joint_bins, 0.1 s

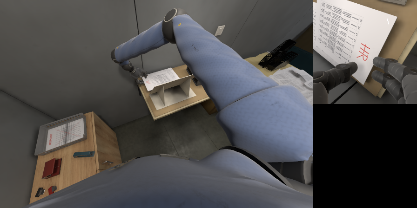R joints 94 -7 -126 68 -76 -8 42, 905 50 1015, 33 -40 -86, -49 70 -51, 29, tips 0 -26 176, 15 25 178, -15 25 178. Torso joints 925. Base. Head -5 56. Camera 130 -8 1728, 55 -5 -83, -9 -100 0

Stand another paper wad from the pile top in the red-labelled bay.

123 121 123 122 127 123 127 48 128 128 128 128 128 128 128 128 128 128 128 128 128 128 128
